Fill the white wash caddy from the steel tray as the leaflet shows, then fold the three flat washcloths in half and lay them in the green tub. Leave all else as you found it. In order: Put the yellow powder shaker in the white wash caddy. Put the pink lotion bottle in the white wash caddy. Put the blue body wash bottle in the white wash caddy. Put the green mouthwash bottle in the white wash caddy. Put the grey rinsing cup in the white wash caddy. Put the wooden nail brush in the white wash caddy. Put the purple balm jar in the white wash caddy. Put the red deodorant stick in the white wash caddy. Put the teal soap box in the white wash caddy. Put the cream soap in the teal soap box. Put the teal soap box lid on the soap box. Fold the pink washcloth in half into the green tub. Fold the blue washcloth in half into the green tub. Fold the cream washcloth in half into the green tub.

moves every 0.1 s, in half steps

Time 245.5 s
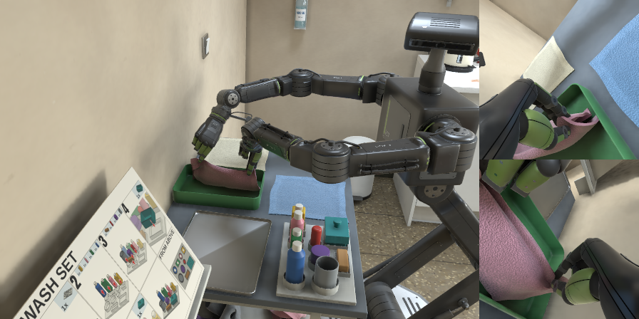C528 R469678582458590509483501401000t514544623i516560625m507545563r490543556l478542551e557627638 L509682569480598504484501401003t515466625i524448626m507448626r490457556l478458551e557627485

R498512476e492504476 L498510485
R499512477e491502478 L499510483
R498514479 L501510484
R501516479 L502514483
R499512480 L499508483
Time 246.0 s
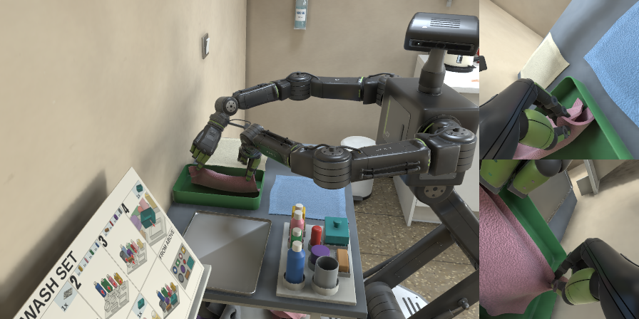C528 R468683577458590509483501401000t514544623i516560625m507545563r490543556l478542551e555629633 L508686565480598504484500401003t515466625i524448626m507448626r490457556l478458551e558629483

R499514480 L501512484
R498516479 L499512486
R498514479 L499512486
R501514479 L501510484
R501514479 L501510484
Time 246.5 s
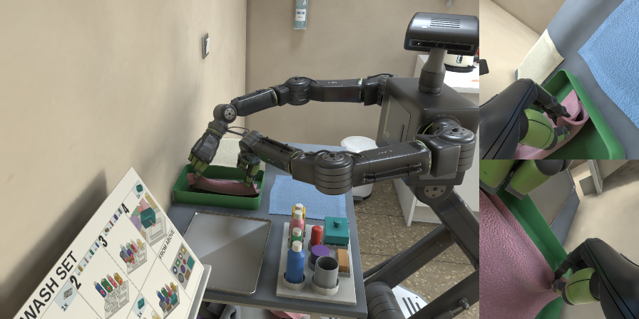C528 R467687571458590509483501401000t514544623i516560625m507545563r490543556l478542551e554631628 L507690561480598504484500401003t515466625i524448626m507448626r490457556l478458551e558632480

R501514479 L501512484
R499516480 L499512486
R499516480 L499512486e503502494
R501516482 L499512486
R501514482 L501512487
